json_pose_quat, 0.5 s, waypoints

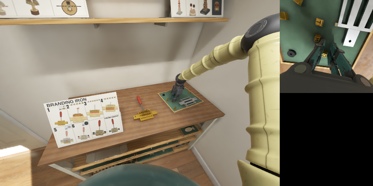R 820 -281 36, 0 0 -100, -95 -32 0, 19. Base. Camera 135 6 663, 77 6 -64, 7 -100 0
{"arm": {"position": [0.820, -0.281, 0.036], "rotation": [0.002, -0.814, 0.581, -0.001], "gripper": 0.019}, "base": [0.000, 0.000, 0.000]}

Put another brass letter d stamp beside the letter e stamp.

{"arm": {"position": [0.821, -0.280, 0.042], "rotation": [-0.001, -0.814, 0.581, -0.002], "gripper": 0.000}}
